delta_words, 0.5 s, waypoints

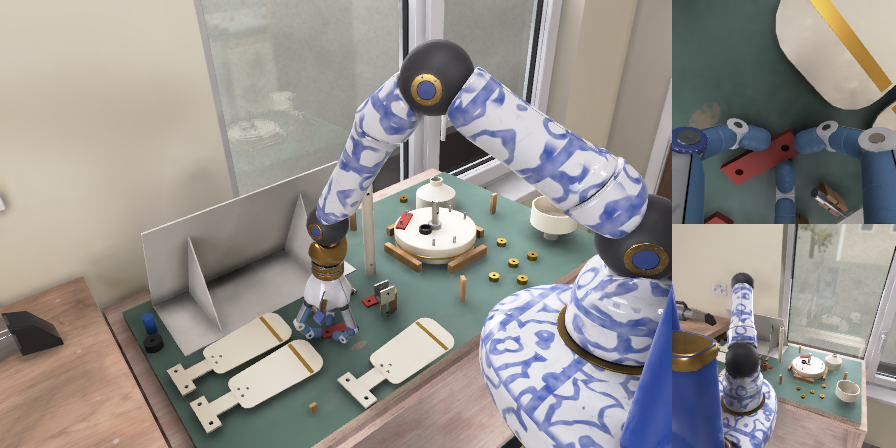R -69 708 745, -8 100 -3, -78 -4 62, 25, tips 0 -21 132, 16 9 131, -18 12 131. Base. Camera 733, -4 52 85, 100 8 0

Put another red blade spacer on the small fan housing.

R right 4 up 34 away 10 tipaway 0 close 16t500505498i497498500m504494498 B500500500
